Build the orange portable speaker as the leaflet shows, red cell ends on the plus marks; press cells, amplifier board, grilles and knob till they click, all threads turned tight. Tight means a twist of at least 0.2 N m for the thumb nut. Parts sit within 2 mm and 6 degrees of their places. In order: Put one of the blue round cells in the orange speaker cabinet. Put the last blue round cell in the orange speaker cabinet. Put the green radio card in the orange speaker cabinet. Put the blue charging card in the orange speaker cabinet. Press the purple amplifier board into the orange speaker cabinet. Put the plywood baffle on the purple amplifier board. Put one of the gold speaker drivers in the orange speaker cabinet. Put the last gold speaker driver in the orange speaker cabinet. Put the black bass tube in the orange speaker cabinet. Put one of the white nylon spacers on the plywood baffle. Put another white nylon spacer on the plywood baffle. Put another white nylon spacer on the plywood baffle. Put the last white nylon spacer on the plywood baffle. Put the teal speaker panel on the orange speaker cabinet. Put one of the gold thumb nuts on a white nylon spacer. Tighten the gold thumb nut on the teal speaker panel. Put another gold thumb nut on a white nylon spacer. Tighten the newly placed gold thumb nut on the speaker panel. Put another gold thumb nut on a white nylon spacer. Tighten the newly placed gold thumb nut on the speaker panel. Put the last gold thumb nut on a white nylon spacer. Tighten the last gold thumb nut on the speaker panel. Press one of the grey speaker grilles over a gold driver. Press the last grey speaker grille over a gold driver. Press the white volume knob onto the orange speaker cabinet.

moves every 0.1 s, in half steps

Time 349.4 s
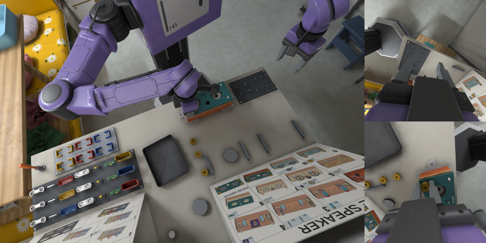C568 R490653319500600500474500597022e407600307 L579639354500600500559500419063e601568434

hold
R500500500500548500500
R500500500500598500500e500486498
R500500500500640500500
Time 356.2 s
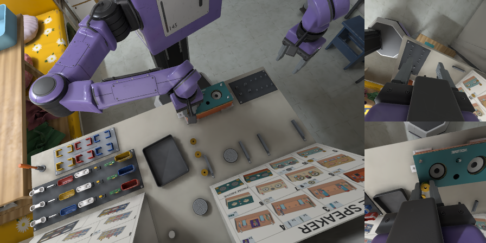C568 R490654319500600500596500527023e407594307 L579639354500600500559500419063e600569434

R500500500500666500500e502474502
R500500500500666500500
R500500500500668500500
R500500500500668500500e503476503
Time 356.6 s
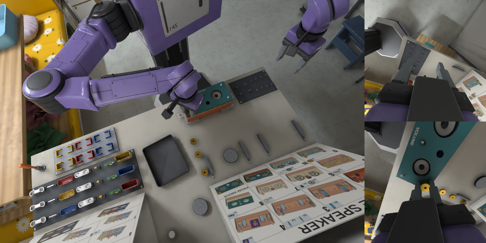C568 R490654319500600500581500442023e408589308 L579639354500600500559500419063e600569434

R500500500500668500500
R500500500500666500500
R500500500500666500500e501470504
R500500500500666500500
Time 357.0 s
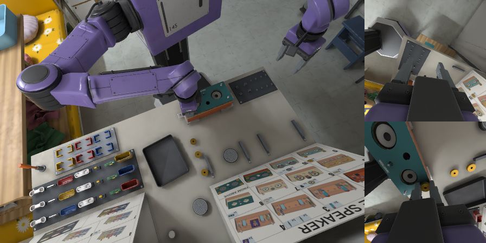C568 R490654319500600500505500400023e408585308 L579639354500600500559500419063e600569434

R500500500500668500500e503472505
R500500500500668500500
R500500500500668500500e505470505
R500500500500666500500
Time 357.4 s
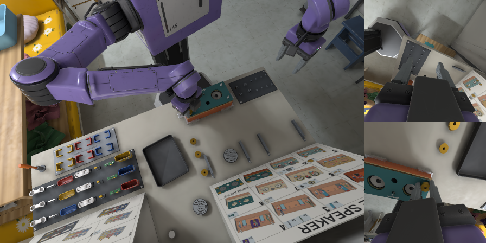C568 R490654319500600500425500434023e409580309 L579639354500600500559500419063e600569434

R500500500500666500500e506468508
R500500500500666500500
R500500500500668500500e510464510
R500500500500668500500
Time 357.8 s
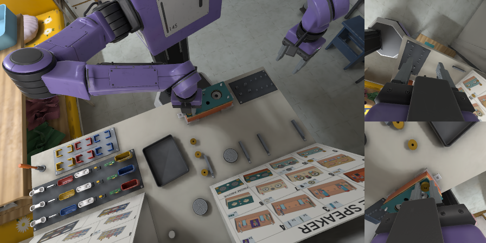C568 R490654319500600500402500517023e410574311 L579639354500600500559500419063e600569434

R500500500500658500500
R500500500500616500500
R500500500500568500500
hold
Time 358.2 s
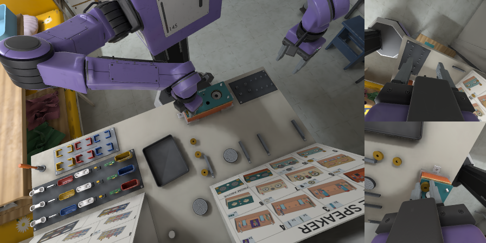C568 R490654319500600500429500570023e412568313 L579639354500600500559500419063e600569434

hold
hold
hold
R500500500500450500510
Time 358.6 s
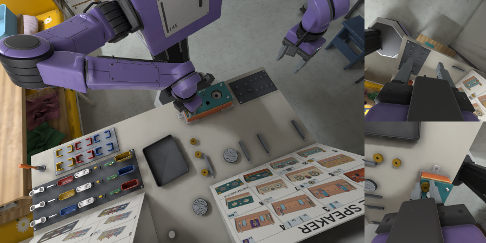C568 R490654319500600500430500571026e413568313 L579639354500600500559500419063e600569434

R500500500500400500500e490528490
R500500500500360500500
R500500500500344500500e483542486
R498500500500338500500
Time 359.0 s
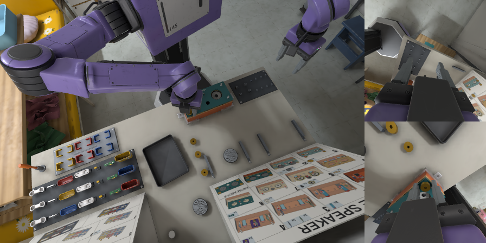C568 R490654319500600500400500509033e411572311 L579639354500600500559500419063e600569434

R500500500500334500500e484542488
R500500500500334500500
R500500500500332500500e492540490
R500500500500334500500
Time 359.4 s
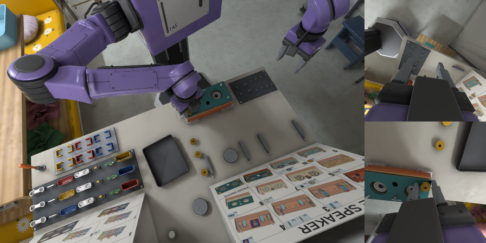C568 R490654319500600500431500427033e409578310 L579639354500600500559500419063e600569434

R500500500500334500500e494538492
R500500500500334500500
R500500500500334500500
R500500500500332500500e495532495
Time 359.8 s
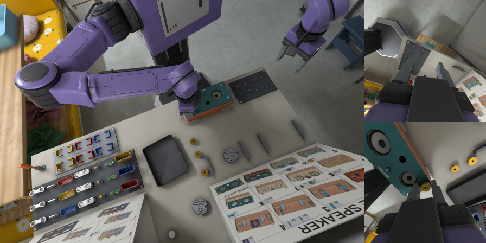C568 R490654319500600500514500401033e408583309 L579639354500600500559500419063e600569434

R500500500500332500500
R498500500500332500500
R498500500498334500500e495530497
R500500500500334500500
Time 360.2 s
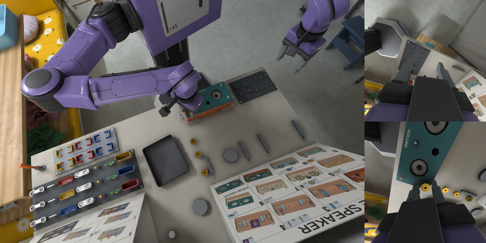C568 R490654319500600500586500449033e408588308 L579639354500600500559500419063e600569434

R500500500500334500500e495530497
R500500500500334500500
R500500500500334498500e496528499
R500500500500332500500
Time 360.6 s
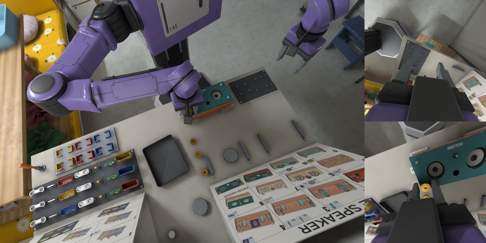C568 R490654319500600500593500536033e407592308 L579639354500600500559500419063e600569434

R500500500500332500500e498532498
R500500500500334500500
R500500500500342500500
R500500500500384498500
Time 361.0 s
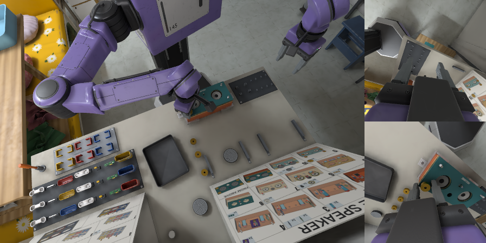C568 R490654319499600500532500595033e407596307 L579639354500600500559500419063e600569434

R500500500500440500467
R500500500500520500500
R500502500500588500500e500492500
R500502500500634500500
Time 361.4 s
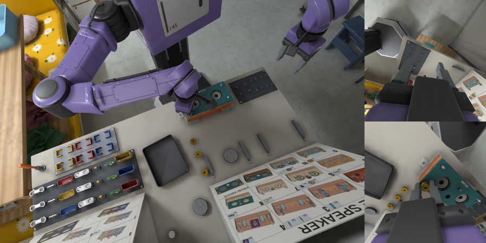C568 R490654319500600500541500591024e407596307 L579639354500600500559500419063e600569434

R500502500500656500500
R500502500500662500500e498476502
R500502500500666500500
R500502500500666500500e500476502
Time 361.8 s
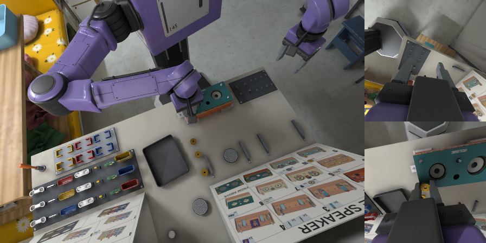C568 R490654319500600500596500528024e407593307 L579639354500600500559500419063e600569434

R500502500500666500500
R500502500500666500500e500476502
R500502500500668500500
R500502500500668500500e502478502
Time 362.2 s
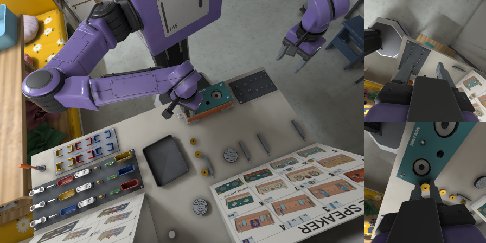C568 R490654319500600500581500442024e408588308 L579639354500600500559500419063e600569434

R500502500500668500500
R500502500500666500500
R500502500500666500500e501470504
R500502500500666500500
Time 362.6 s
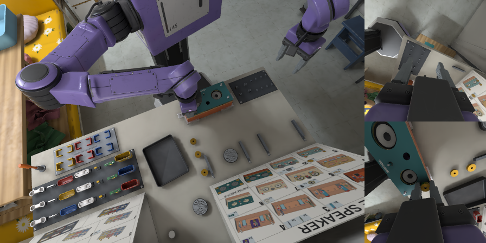C568 R490654319500600500505500400024e408584308 L579639354500600500559500419063e600569434

R500502500500668500500e503472505
R500502500500668500500
R500502500500668500500e505472505
R500502500500666500500
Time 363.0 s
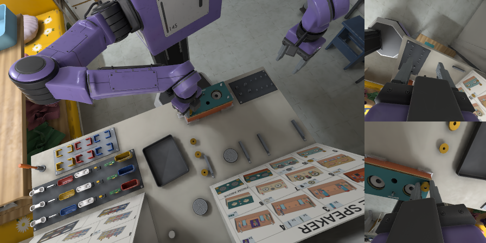C568 R490654319500600500425500434024e409579309 L579639354500600500559500419063e600569434

R500502500500666500500e506468508
R500502500500666500500
R500502500500668500500e510462510
R500502500500668500500
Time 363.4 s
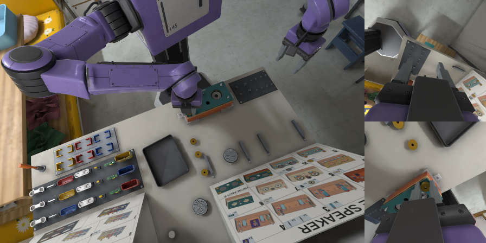C568 R490654319500600500402500517024e411573311 L579639354500600500559500419063e600569434

R500502500500658500500
R500502500500616500500
R500502500500568500500
hold
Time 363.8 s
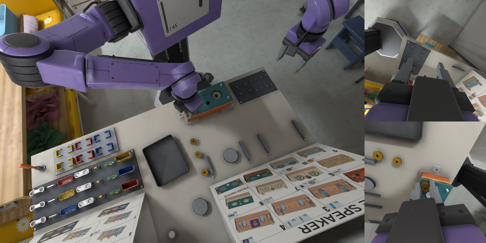C568 R490654319500600500429500570024e413567313 L579639354500600500559500419063e600569434

hold
R500500500500504500500
hold
hold
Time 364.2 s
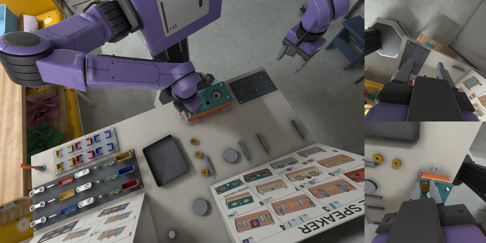C568 R490654319500600500431500572024e413566313 L579639354500600500559500419063e600569434

R500502500500450500510
R500502500500400500500e488530489
R500500500500358500500
R500500500500342500500e483546484
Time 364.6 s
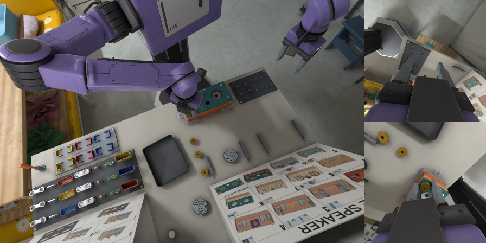C568 R490654319500600500405500530034e412569312 L579639354500600500559500419063e600569434

R500500500500336500500
R500500500500334500500e487544487
R500500500500334500500
R500500500500334500500e490544490
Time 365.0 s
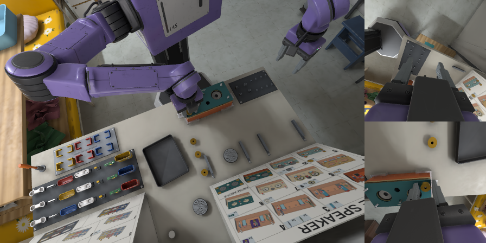C568 R490654319500600500417500445034e410576310 L579639354500600500559500419063e600569434

R500500500500334500500
R498500500500334500500
R498500500500332500500e493534494
R500500500500332500500
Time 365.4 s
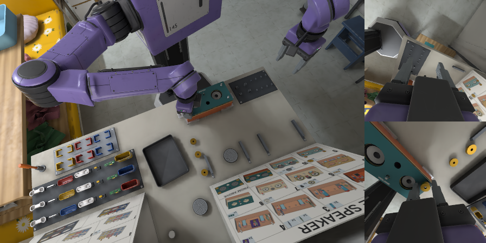C568 R490654319500600500492500400034e409581309 L579639354500600500559500419063e600569434

R500500500500334500500
R500500500500334500500e495530495
R500500500500334500500
R500500500500334500500e495534495
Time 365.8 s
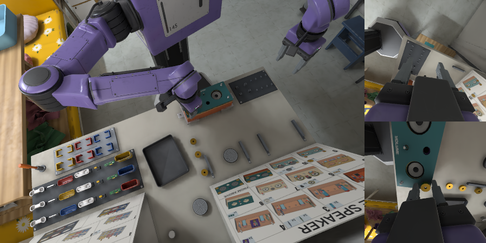C568 R490654319500600500573501431034e408586308 L579639354500600500559500419063e600569434

R500500500498334500500
R500500500500334500500
R500500500500332500500e497528497
R500500500500332500500
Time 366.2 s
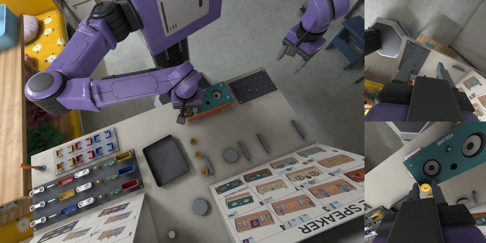C568 R490654319499600500599500514034e408590308 L579639354500600500559500419063e600569434

R500500500500332498500
R500500500500334498500e498530500
R500500500500334500500
R498500500500342500500
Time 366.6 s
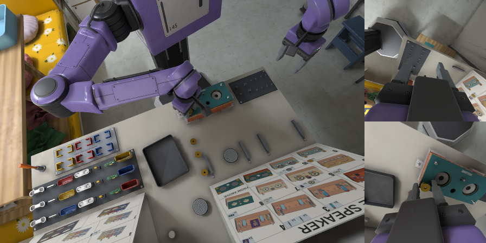C568 R490654319500600500551500586034e407595307 L579639354500600500559500419063e600569434

R500500500500384500500
R500500500500440500466
R500500500500520500500e500502500
R500500500500588500500
